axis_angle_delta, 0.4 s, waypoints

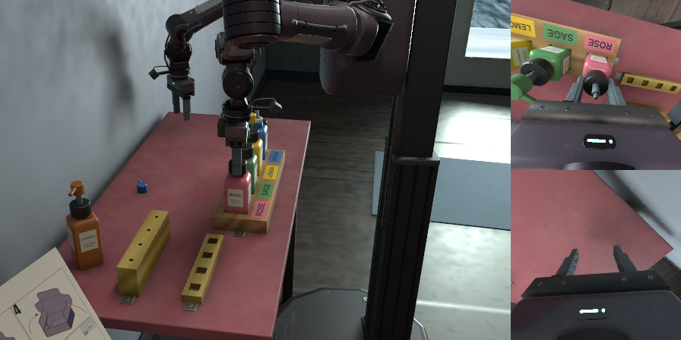R 564 -372 70, 0 0 -100, 58 -81 0, 66. L 333 174 154, 0 0 -100, -2 100 0, 43. Base. Camera 227 1405 762, 5 -89 -45, -100 -6 1

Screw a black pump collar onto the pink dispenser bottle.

right position: 0.0 0.0 0.0
left position: -0.1 0.0 0.0; rotation: 0.00 -0.01 -1.00 53.5; gripper: 3.2
base: 0.0 0.0 0.0
